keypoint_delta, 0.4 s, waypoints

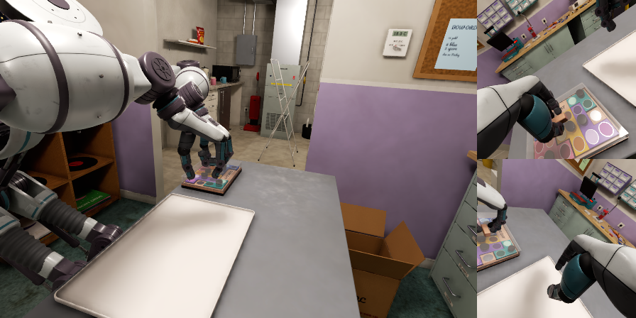R -74 262 567, -1 100 0, 98 0 22, 23, tips 21 28 154, 22 89 155, 9 54 92. L -64 339 834, 1 100 -1, -96 1 29, 17, tips 21 -35 152, 29 -73 154, 5 -73 154. Camera 412, 2 36 93, 100 -6 0

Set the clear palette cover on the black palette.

R500500500504500501496500499t500500500i500500500m500500500 L497463505466500510532499489t500516501i500479500m500479500
